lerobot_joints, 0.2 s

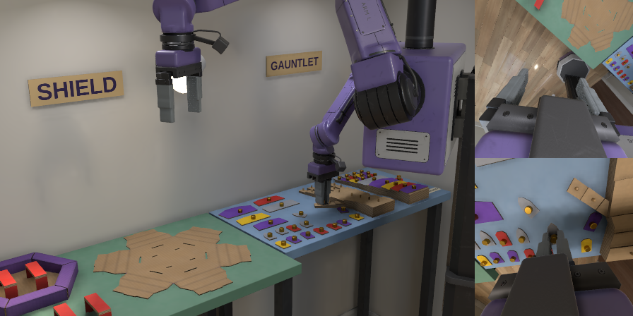R joints 104 61 32 122 -98 -56 108, 350 -280 63, 1 0 -100, -45 -89 0, 14. L joints 161 -15 -35 102 49 -86 -14, 445 383 467, 0 0 -100, 0 -100 0, 94. Torso joints 833. Base. Camera -135 1314 687, 42 -86 -28, -90 -44 -2
{"right_j1.pos": 104.0, "right_j2.pos": 60.9, "right_j3.pos": 31.8, "right_j4.pos": 122.5, "right_j5.pos": -97.8, "right_j6.pos": -56.1, "right_j7.pos": 108.5, "right_grip.pos": 15, "left_j1.pos": 161.4, "left_j2.pos": -15.4, "left_j3.pos": -35.4, "left_j4.pos": 102.0, "left_j5.pos": 49.3, "left_j6.pos": -86.2, "left_j7.pos": -14.0, "left_grip.pos": 100, "t1.pos": 833.3, "forward.pos": 0.0, "left.pos": 0.0, "turn_left.pos": 0.0}

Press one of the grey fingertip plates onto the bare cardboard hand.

{"right_j1.pos": 112.5, "right_j2.pos": 73.0, "right_j3.pos": 28.2, "right_j4.pos": 119.1, "right_j5.pos": -89.6, "right_j6.pos": -60.8, "right_j7.pos": 93.5, "right_grip.pos": 12, "left_j1.pos": 161.4, "left_j2.pos": -15.4, "left_j3.pos": -35.4, "left_j4.pos": 101.8, "left_j5.pos": 49.3, "left_j6.pos": -86.4, "left_j7.pos": -13.9, "left_grip.pos": 100, "t1.pos": 832.4, "forward.pos": 0.0, "left.pos": 0.0, "turn_left.pos": 0.0}
